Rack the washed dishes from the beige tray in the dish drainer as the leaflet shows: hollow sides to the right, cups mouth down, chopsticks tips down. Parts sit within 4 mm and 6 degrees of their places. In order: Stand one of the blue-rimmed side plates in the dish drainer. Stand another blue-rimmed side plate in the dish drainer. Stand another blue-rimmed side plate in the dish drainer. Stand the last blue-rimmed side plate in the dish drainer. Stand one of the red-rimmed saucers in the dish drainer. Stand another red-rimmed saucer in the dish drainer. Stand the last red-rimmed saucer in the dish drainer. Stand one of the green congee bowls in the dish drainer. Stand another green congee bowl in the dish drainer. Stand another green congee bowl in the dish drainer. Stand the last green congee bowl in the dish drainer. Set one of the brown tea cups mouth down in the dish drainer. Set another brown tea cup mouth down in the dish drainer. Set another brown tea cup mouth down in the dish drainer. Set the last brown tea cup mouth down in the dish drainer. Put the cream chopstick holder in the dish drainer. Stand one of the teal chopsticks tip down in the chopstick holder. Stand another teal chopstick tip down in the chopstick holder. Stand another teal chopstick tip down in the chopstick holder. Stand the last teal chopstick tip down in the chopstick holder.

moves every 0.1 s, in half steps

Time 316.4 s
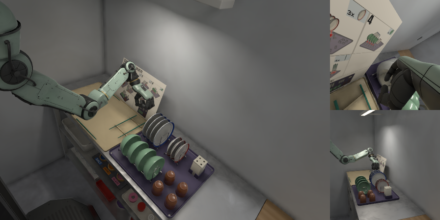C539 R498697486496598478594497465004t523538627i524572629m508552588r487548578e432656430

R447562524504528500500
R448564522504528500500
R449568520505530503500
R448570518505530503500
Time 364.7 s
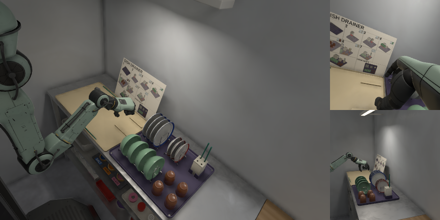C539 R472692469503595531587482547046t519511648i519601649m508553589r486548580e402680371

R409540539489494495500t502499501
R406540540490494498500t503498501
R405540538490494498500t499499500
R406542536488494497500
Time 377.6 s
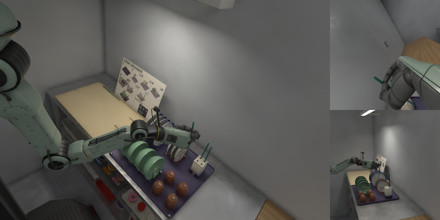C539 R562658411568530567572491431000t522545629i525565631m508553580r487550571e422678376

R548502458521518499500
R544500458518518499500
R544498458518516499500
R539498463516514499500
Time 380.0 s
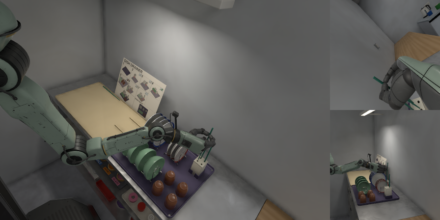C539 R581660410579516559559506420000t522544629i525565630m508553582r487550573e437674380

hold
R500500500
hold
hold
hold
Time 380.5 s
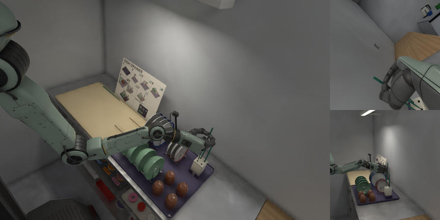C539 R581660410579516559559506420000t522544629i525565630m508553582r487550573e437674380

R496504500
R494510499
R498512499
R503512499
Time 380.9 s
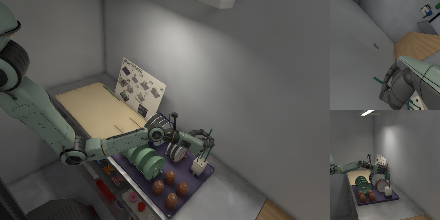C539 R581662410579516559559506420000t522544629i525565630m508553582r487550573e436674380

R504512500
R504512500
R500512500
R496514500
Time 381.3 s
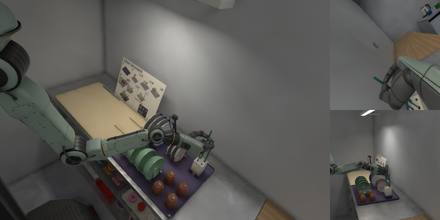C539 R581665410579516559559506420000t522544629i525565630m508553582r487550573e436674380

hold
hold
R500500500
hold
R498504499503500499500
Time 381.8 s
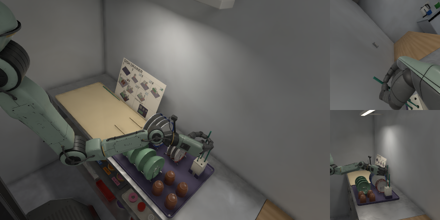C539 R581665410579516559559506420000t522544629i525565630m508553582r487550573e435674380

R494518493506500496500
R492536488507500494500
R492544485509500495500
R492546488509500495500
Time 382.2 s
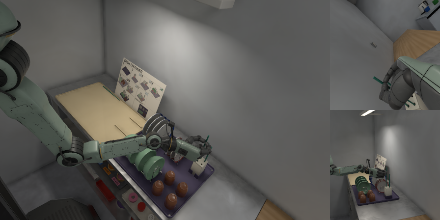C539 R580672408579511560559508420000t522544629i525565630m508553582r487550573e432675378

R495550491505500498500
R499548493504500500500
R500538496
R500530496502500501500
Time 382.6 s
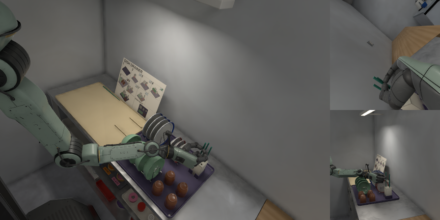C539 R579682406579507560560510420000t522544629i525565630m508553582r487550573e431676378

R499524497
R500518500502500501500
R500510500
hold
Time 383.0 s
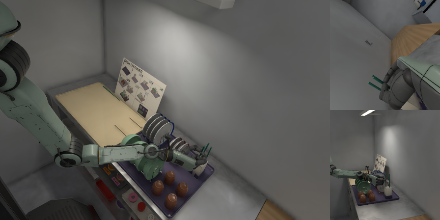C539 R579686406579507561560512421000t522544629i525565630m508553582r487550573e431676378

hold
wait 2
Rt500502499
Rt500501500i500499500
Rt500499500i500501500
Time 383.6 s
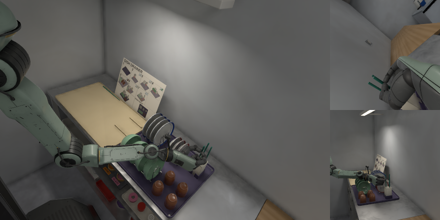C539 R579686406579507560560512421000t522544629i525565631m508553582r487550573e431676378

hold
Rt500498500i500502500
Rt500496500i499506500m500500503r500499503
Rt500495500i499508500m500499504r500499505
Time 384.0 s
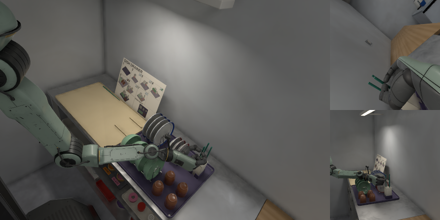C539 R579686406579507560560512421000t522542629i525567631m508553582r487549573e431676378

Rt500497500i499506500m500500506r500499505
Rm500499504r500500504
Rm500500503r500500502
hold
Rm500501501
hold
